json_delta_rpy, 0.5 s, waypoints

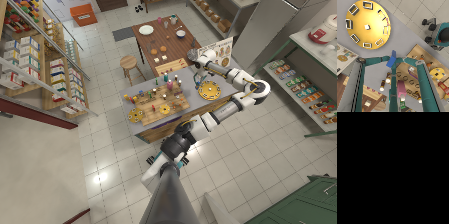R 215 -690 196, -1 -1 -100, 34 94 -1, 10, tips 0 -17 199, 6 7 198, -5 7 198. Base. Head -50 68. Camera 22 -55 1041, 24 -28 -93, -76 -65 0

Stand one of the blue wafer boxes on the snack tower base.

{"arm": {"position": {"x": -120.2, "y": -165.4, "z": -43.0}, "rotation": {"roll": -1.5, "pitch": 0.6, "yaw": -18.2}, "grip": 0.00, "thumb": {"thumb_x": 0.0, "thumb_y": 12.2, "thumb_z": -3.7}, "index": {"index_x": -7.0, "index_y": -8.8, "index_z": -3.9}, "middle": {"middle_x": 8.0, "middle_y": -9.8, "middle_z": -4.0}}, "base": {"forward": 0.0, "left": 0.1, "turn_left": 0.0}, "head": {"pan": 0.1, "tilt": 0.0}}
